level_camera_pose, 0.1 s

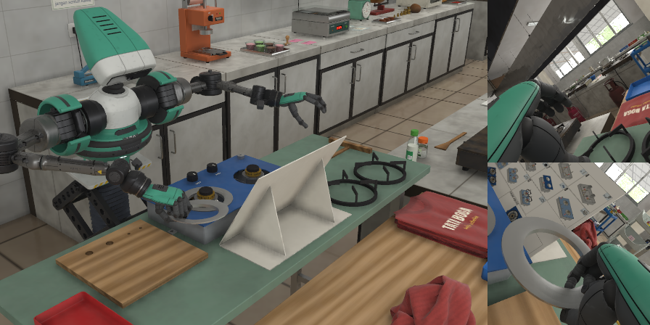R -175 753 1333, 30 95 -2, 95 -30 -5, 0, tips 14 36 105, 20 47 106, 7 45 63, -10 43 56, -22 41 51. L 251 646 1902, 68 71 -18, -69 71 16, 73, tips 15 -3 125, 21 -91 126, 4 -91 125, -12 -91 122, -27 -91 108. Base. Camera 872, 0 40 92, 100 0 0
R456688583530595498595470495000t500500500i500500500m500500500r500500500l500500500 L563661725568571482431571516073t500500500i500500500m500500500r500500500l500500500 B500500500

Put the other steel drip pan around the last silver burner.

R457686597529596496595471489000t507516492i505480481m500500501 L563661726568571482431571516073l500498499
